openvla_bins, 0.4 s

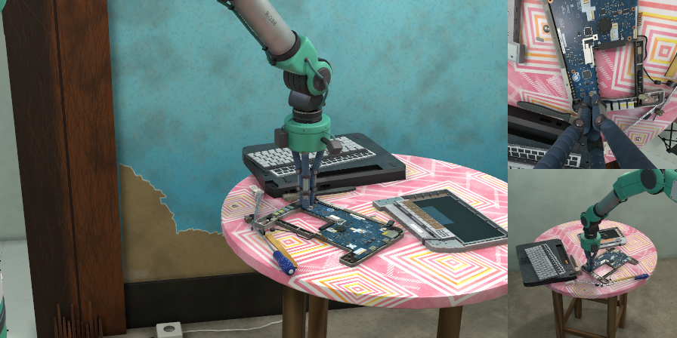R 118 72 1898, 2 91 41, -16 41 -90, 2. Camera 821, 1 -92 -39

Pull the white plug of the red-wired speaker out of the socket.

130 125 125 126 109 120 32
